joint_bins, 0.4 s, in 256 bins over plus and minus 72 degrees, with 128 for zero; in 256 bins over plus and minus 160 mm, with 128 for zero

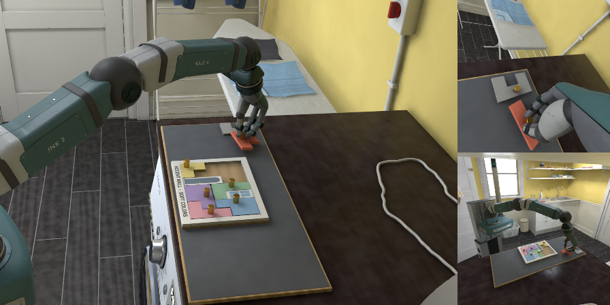R joints -11 64 38 61 7, 761 150 1093, -34 1 -94, 94 7 -33, 7, tips 15 35 124, 24 58 125, 6 57 125. Torso joints 759. Base. Camera -24 -808 1809, 52 67 -53, 81 -58 5

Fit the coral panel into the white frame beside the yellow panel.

124 130 123 132 70 0 128 128 128 129 129 128 128 129 129 128 128 128 128
